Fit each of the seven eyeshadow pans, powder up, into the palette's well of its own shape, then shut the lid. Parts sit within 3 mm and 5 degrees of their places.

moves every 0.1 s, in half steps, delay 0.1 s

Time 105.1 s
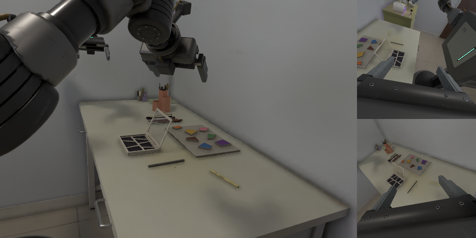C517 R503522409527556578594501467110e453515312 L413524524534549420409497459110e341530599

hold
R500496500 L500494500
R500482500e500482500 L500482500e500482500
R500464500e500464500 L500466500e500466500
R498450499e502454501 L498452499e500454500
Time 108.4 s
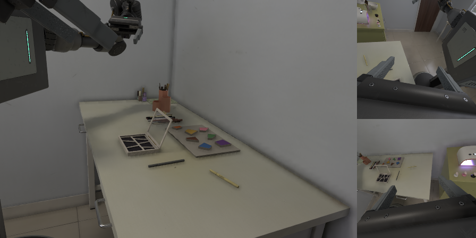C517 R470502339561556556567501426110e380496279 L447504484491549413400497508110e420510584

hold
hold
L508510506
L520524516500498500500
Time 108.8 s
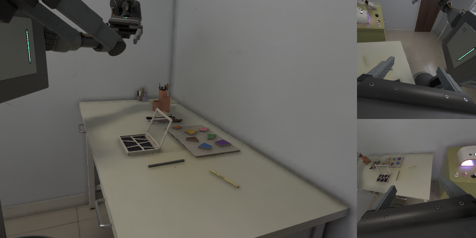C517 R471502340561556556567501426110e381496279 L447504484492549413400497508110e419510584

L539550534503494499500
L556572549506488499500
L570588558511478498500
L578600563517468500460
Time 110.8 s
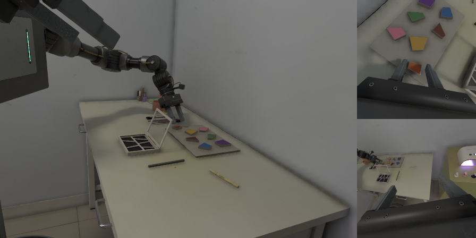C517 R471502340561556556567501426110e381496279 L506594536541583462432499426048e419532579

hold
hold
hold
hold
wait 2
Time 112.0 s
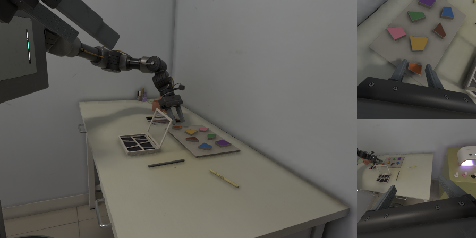C517 R471502340561556556567501426110e381496279 L506594536541583462433500426048e419533579

L502512501
L500516500
L500516500501500498500
L500514500
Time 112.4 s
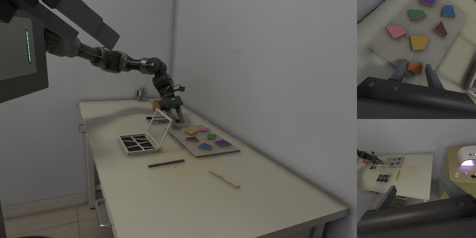C517 R471502340561556556567501426110e381496279 L506596536541583462433500426048e419533579

L498510499
L500504500500500500485
L500502500
hold
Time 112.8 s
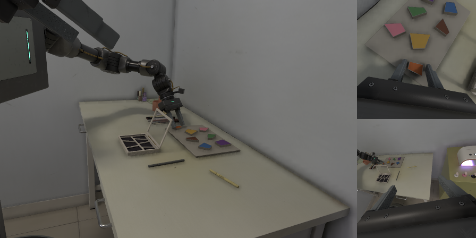C517 R471502340561556556567501426110e381496279 L506598536542583463433501426048e419534579

hold
hold
hold
L500492500
L500478500
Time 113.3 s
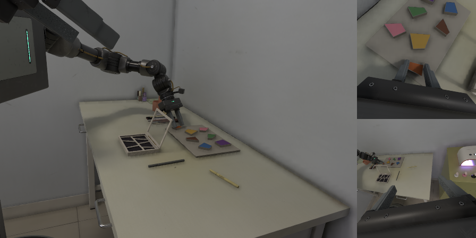C517 R471502340561556556567501426110e381496279 L506598536542583463433501426038e419534578

L496454495
L490428486
L480408472500502500500
L467398453501506498500
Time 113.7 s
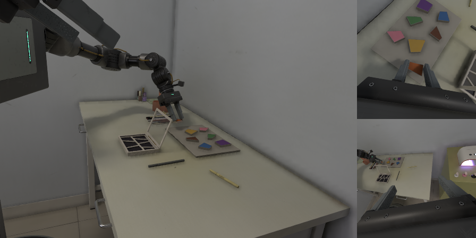C517 R471502340561556556567501426110e381496279 L505587534542583463433501426038e418531580

L455400438503512499500
L449406426504516498500e512460504
L444422415504518498500e519448501
L439436405503518499500e524442497
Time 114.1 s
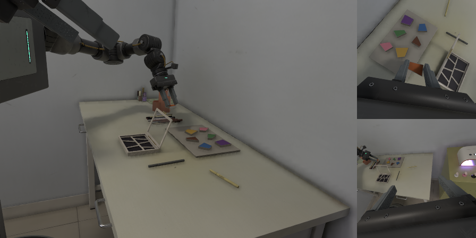C517 R471502340561556556567501426110e381496279 L496567521541583462427504432038e419523582

L442456397503518499500e539450483
L449480387500518500500e550470469
L459508384500520500500
L465534389500520500500
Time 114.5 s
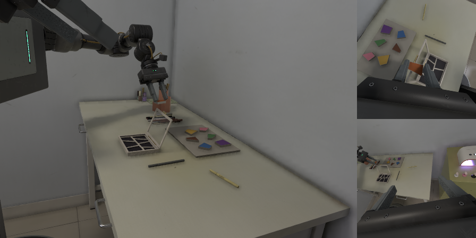C517 R470502340561556556567501426110e381496279 L485560499536583458419506441038e427514579

L473560399498518499500
L480584413497516501500
L485598437497514501500
L489606456498510499500
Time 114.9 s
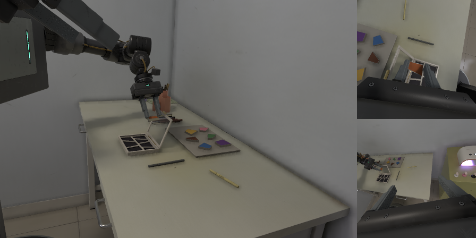C517 R471502340561556556567501426110e381496279 L480574479531583454412506452038e438522568

L494596474498506499500
L498570489
L499546497
L499530502
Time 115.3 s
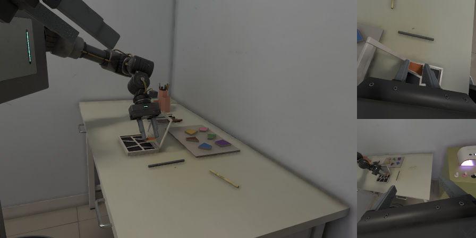C517 R471502340561556556567501426110e381496279 L479591474529583452411505456038e437535564

L499518502
hold
hold
hold
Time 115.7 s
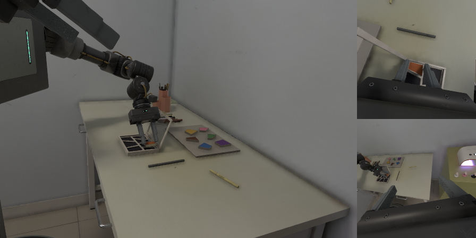C517 R471502340561556556567501426110e381496279 L479595474529583452411506455038e435538564

L500506500500502500500
L501512498
L500516500
L500514500
L500510500
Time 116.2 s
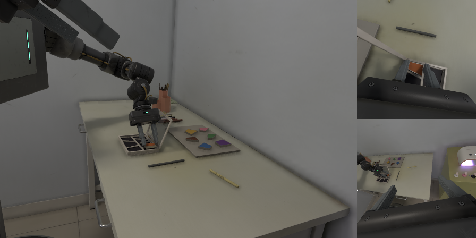C517 R471502340561556556567501426110e381496279 L479596474529583452410505456038e435539564

L500506500500500500510
L500502500500500500503
L500498500
L500484500
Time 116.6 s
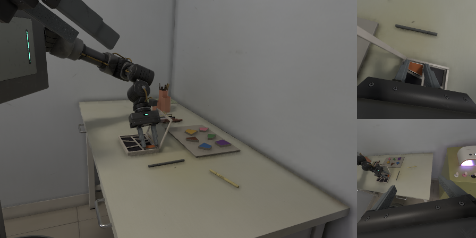C517 R471502340561556556567501426110e381496279 L479598474529583452410505456038e435540564

L502468497
L511444484
L522422469
L540406460500498500500
